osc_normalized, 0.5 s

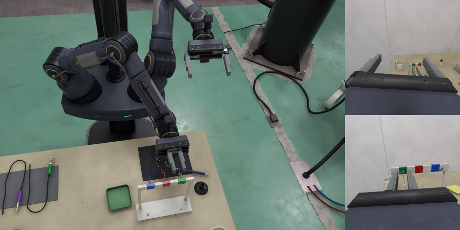R 542 238 188, 98 13 18, 13 -99 0, 22. L 328 333 412, 100 0 -9, -1 -100 -8, 110. Camera 954 116 1054, -58 11 -80, 8 99 8

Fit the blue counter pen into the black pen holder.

[-0.260, 0.068, -0.112, -0.205, 0.218, 0.346, 0.46, -0.004, -0.001, 0.001, 0.000, 0.000, 0.000, -1.00]
